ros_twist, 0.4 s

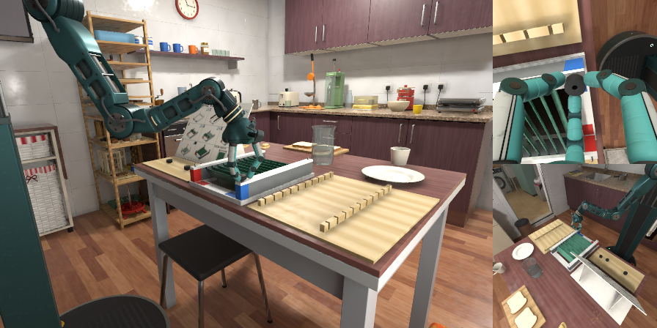R 409 -347 90, 0 0 -100, -80 60 0, 27, tips 0 -23 152, 19 11 152, -18 11 153. Base. Camera -55 -935 322, 61 75 -26, 77 -64 -2

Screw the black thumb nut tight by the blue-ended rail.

twist: {linear: {x: -0.001, y: 0.000, z: -0.002}, angular: {x: 0.02, y: 0.02, z: 0.47}}
gripper: {position: 0.027}
thumb: {thumb_x: 0.000, thumb_y: 0.003, thumb_z: 0.000}
index: {index_x: 0.000, index_y: 0.000, index_z: 0.000}
middle: {middle_x: -0.003, middle_y: 0.001, middle_z: -0.001}
cmd_vel: {linear: {x: 0.000, y: 0.000}, angular: {z: 0.000}}
